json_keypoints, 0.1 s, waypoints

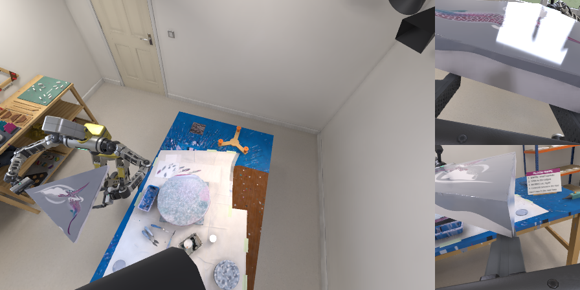R 503 -133 1119, 38 91 -15, 92 -37 8, 0. L 469 280 1118, 27 -93 -23, -96 -26 -7, 110. Base. Camera 794 1063 2489, -56 -1 -83, -14 99 7
{"right": {"points": [457.1, -242.4, 1137.4, 493.7, -129.3, 1118.5, 512.2, -136.7, 1120.2]}, "left": {"points": [436.4, 391.9, 1146.3, 406.6, 262.8, 1113.9, 531.7, 297.1, 1122.7]}, "base": [0.0, 0.0, 0.000]}

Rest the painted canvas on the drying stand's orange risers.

{"right": {"points": [456.1, -242.6, 1139.0, 492.9, -129.6, 1119.6, 511.6, -137.2, 1121.3]}, "left": {"points": [436.2, 391.5, 1147.9, 406.3, 262.3, 1115.8, 531.4, 296.6, 1124.2]}, "base": [-5.4, 0.0, -0.038]}
